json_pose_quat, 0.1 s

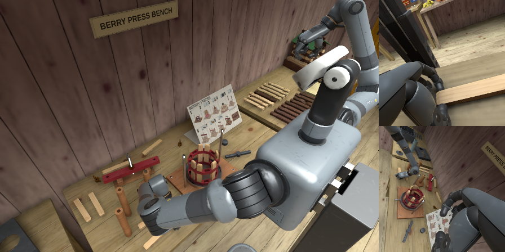R 305 -441 643, 1 0 -100, 62 78 0, 16, tips 17 24 107, 26 69 109, 6 44 75, -13 41 67. L 379 272 -1, -4 25 -97, 95 32 4, 10, tips 17 -27 108, 25 -63 109, 6 -44 70, -13 -40 62. Base. Camera -62 521 1057, 57 -49 -66, -66 -75 -1
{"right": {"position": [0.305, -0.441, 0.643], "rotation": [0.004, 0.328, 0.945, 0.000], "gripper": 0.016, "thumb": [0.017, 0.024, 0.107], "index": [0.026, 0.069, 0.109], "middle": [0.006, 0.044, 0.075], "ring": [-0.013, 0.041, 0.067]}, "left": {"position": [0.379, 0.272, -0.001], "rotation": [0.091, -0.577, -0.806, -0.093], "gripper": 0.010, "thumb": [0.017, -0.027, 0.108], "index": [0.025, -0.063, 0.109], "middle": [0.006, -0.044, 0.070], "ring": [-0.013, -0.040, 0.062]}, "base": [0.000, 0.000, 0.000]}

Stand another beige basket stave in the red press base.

{"right": {"index": [0.026, 0.068, 0.109], "ring": [-0.013, 0.041, 0.066]}, "left": {"gripper": 0.000, "thumb": [0.019, -0.042, 0.102], "index": [0.024, -0.048, 0.101], "middle": [0.006, -0.044, 0.067], "ring": [-0.013, -0.040, 0.060]}}
